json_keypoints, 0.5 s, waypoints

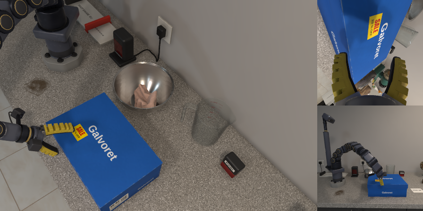R 181 -461 1074, 67 31 -68, 49 50 71, 65. Camera 436 -775 1733, 0 59 -81, 99 11 8
{"arm": {"points": [100.5, -497.7, 1155.2, 159.8, -482.0, 1043.6, 201.5, -439.3, 1104.2]}}

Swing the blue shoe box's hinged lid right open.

{"arm": {"points": [91.3, -509.5, 1141.2, 152.5, -491.8, 1031.2, 193.5, -452.0, 1092.3]}}
